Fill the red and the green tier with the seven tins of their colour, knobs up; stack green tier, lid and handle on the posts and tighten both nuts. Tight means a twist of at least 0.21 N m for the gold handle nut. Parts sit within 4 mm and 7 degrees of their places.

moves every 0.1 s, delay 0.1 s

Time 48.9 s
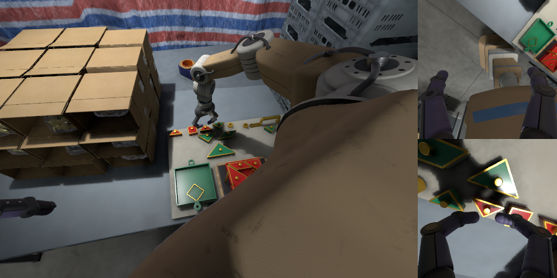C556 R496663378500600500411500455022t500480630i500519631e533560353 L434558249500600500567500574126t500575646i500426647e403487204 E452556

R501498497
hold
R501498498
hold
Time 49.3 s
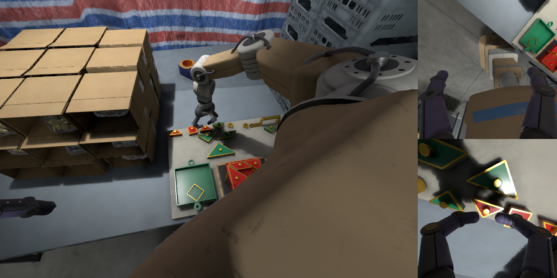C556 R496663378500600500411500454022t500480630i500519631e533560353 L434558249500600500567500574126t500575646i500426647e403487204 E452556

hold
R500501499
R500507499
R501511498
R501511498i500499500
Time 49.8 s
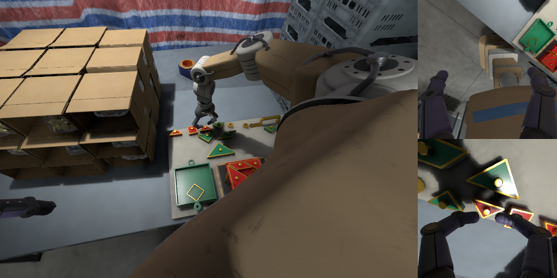C556 R496664378500600500411500455022t500480630i500519631e532561352 L434558249500600500567500574126t500575646i500426647e403487204 E452556

R500507499500500500500t500504500i500495500
R500503498
Rt500504500i500495500
Rt500503500i500495500
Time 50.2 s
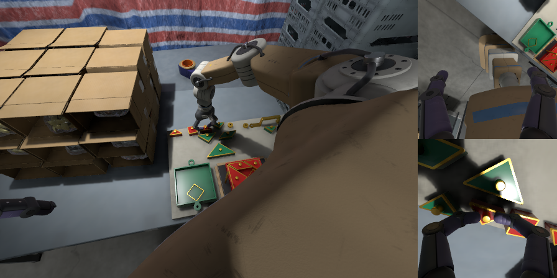C556 R497668378500600500411500454018t500482630i500517631e530564351 L434558249500600500567500574126t500575646i500426647e403487204 E452556

Rt500503500i500495500
Rt500503500i500495500
Rt500499500i500499499
Rt500501498i500496497
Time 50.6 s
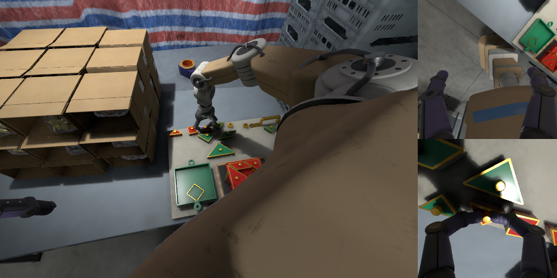C556 R497669378500600500411500454009t500486630i500512631e530564351 L434558249500600500567500574126t500575646i500426647e403487204 E452556

R501498499t500504497i500492495
Rt500506496i500491494
R500487498t500507497i500491495
R500471498i500491496
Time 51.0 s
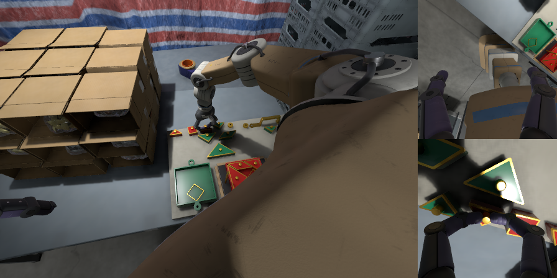C556 R497668378500600500411500454008t500486629i500510630e530564351 L434558249500600500567500574126t500575646i500426647e403487204 E452556

R504463494500495500500
R510466487500488500500e522475511
R520475476500481500500i500490495
R529485464499477499500
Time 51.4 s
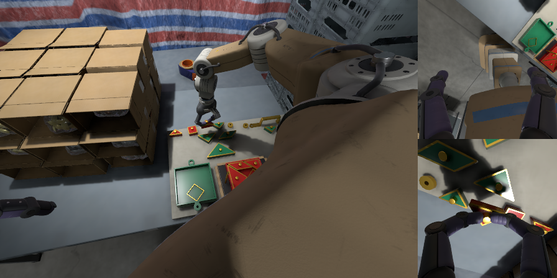C556 R498656376500600501415500447007t500486629i500511630e538555355 L434558249500600500567500574126t500575646i500426647e403487204 E452556

R538493454499473499500
R542497449499469500500
R545499446499467500500
R545500445499468499500
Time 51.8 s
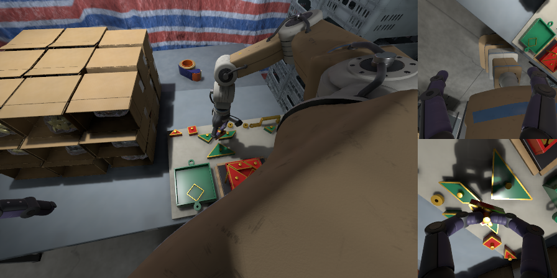C556 R515653356500600501446501416007t500486629i500511630e556551356 L434558249500600500567500574126t500575646i500426647e402487204 E452556

R544499445499468499500
R543499446499468500500
R545499445499468500500
R544499447500469500500
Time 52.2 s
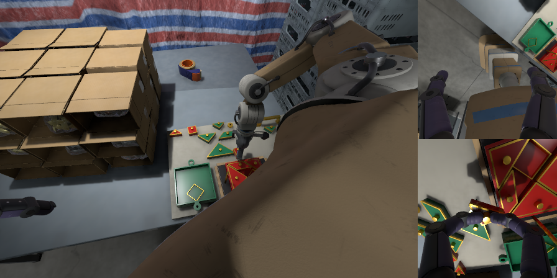C556 R531653336500600501485501401007t500486629i500510630e572550352 L433558249500600500567500574126t500575646i500426647e402487204 E452556

R544499447500468500500
R542500448499469500500
R535504457499474500500
R523510472500482500500
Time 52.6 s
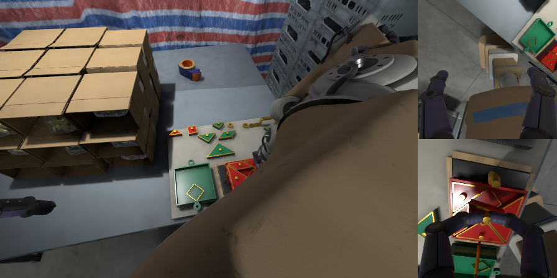C556 R551653312500600500534500406007t500486629i500510630e585550345 L433558249500600500567500574126t500575646i500426647e402488205 E452556

R512511486500490500500
R504506495
hold
hold
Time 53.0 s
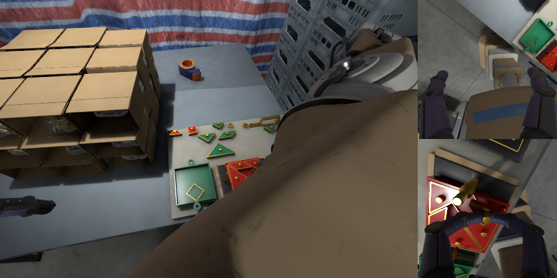C556 R555657307500600500546500411007t500486629i500510630e587551343 L433558249500600500567500574126t500575646i500426647e402488205 E452556

hold
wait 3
R500499499
hold
hold
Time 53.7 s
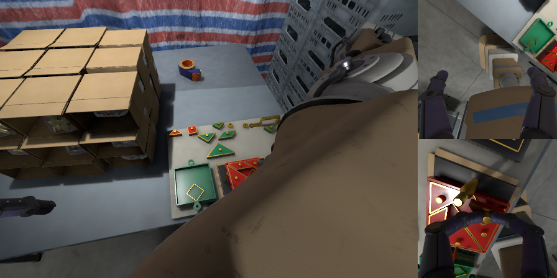C556 R555657307500600500546500411007t500486629i500510630e587551343 L433558249500600500567500574126t500575646i500426647e402488205 E452556

hold
R501501499
R501502499500501500500
R501503498
R500503498
R500504498
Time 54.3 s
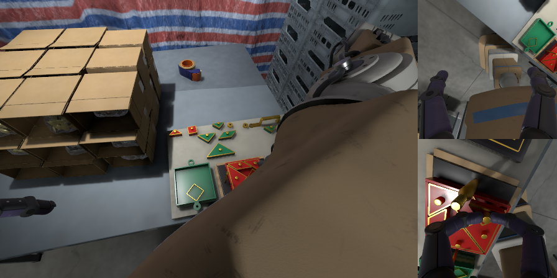C556 R556658307500600500545500411007t500486629i500510630e587552343 L433558249500600500567500574126t500575646i500426647e402488205 E452556

R500504498
R501504498
R502504497
R502504497
